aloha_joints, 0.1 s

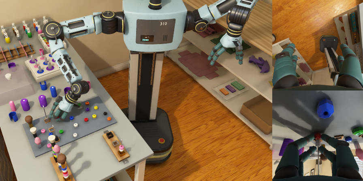R joints 82 82 -115 112 40 -83 40, 378 -524 37, 6 -64 -76, 99 10 0, 15, tips 18 -15 131, 19 16 131, -19 10 129, -19 -10 129. L joints -10 130 31 112 -48 90 -54, 385 276 361, 0 0 -100, 0 -100 0, 112, tips 19 66 131, 19 -66 131, -19 -66 131, -19 66 131. Torso joints 696. Base. Camera 1334 -246 1076, -73 10 -68, 10 99 4
[-0.166, 2.261, 0.537, 1.947, -0.830, 1.569, -0.943, 1.00, 0.019, 0.066, 0.131, 0.019, -0.066, 0.131, -0.019, -0.066, 0.131, -0.019, 0.066, 0.131, 1.436, 1.433, -2.011, 1.951, 0.705, -1.453, 0.690, 0.13, 0.018, -0.015, 0.131, 0.019, 0.016, 0.131, -0.019, 0.010, 0.129, -0.019, -0.010, 0.129, 0.696, 0.000, 0.000, 0.000]

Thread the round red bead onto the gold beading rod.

[-0.167, 2.260, 0.536, 1.946, -0.831, 1.569, -0.944, 1.00, 0.019, 0.066, 0.131, 0.019, -0.066, 0.131, -0.019, -0.066, 0.131, -0.019, 0.066, 0.131, 1.468, 1.387, -1.966, 1.977, 0.750, -1.535, 0.674, 0.00, 0.018, -0.012, 0.130, 0.019, 0.009, 0.129, -0.019, 0.011, 0.130, -0.019, -0.011, 0.130, 0.696, 0.000, 0.000, 0.000]
